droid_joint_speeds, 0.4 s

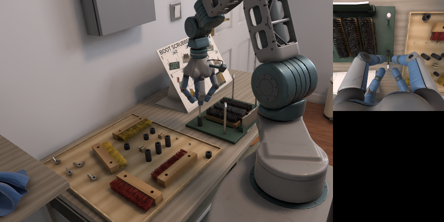R joints 63 -40 17 113 -2 50 -64, 462 -278 133, 0 2 -100, 74 67 1, 32, tips 0 -26 157, 26 0 157, 0 25 157, -26 0 158. Torso joints 579. Base. Camera -45 499 584, 58 -67 -47, -78 -62 -8

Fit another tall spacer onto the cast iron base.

[-0.13, -0.24, -0.30, 0.00, 0.01, 0.29, 0.37, 0.80, 0.000, 0.000, 0.000, 0.000, 0.000, 0.000, 0.000, 0.000, 0.000, 0.000, 0.000, 0.000, -0.003, 0.000, 0.000, 0.000]
